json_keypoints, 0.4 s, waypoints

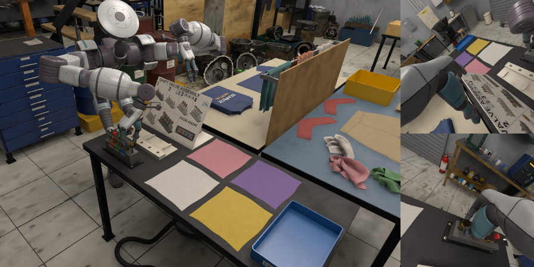R 812 -210 131, 0 0 -100, 13 -99 0, 9, tips 17 37 153, 24 77 154, 9 56 79. L 637 193 344, 0 0 -100, -100 0 0, 119, tips 22 14 152, 30 -130 154, 6 -130 154. Base. Camera 1962 -605 941, -69 48 -53, 54 84 5
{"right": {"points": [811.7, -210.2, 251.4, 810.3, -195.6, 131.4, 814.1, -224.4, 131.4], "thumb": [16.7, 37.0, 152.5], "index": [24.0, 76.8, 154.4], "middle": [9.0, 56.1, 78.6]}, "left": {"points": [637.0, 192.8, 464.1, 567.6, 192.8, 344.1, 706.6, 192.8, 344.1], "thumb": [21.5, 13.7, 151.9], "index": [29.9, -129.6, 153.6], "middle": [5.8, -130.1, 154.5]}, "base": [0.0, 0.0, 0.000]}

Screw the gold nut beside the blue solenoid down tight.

{"right": {"points": [811.3, -210.5, 252.0, 810.4, -199.9, 132.1, 811.8, -219.8, 132.0], "thumb": [28.7, 58.0, 146.5], "index": [26.2, 58.6, 148.4], "middle": [9.1, 56.2, 78.7]}, "left": {"points": [636.8, 192.5, 463.6, 567.4, 192.6, 343.6, 706.4, 192.5, 343.6]}, "base": [0.1, 0.0, 0.000]}
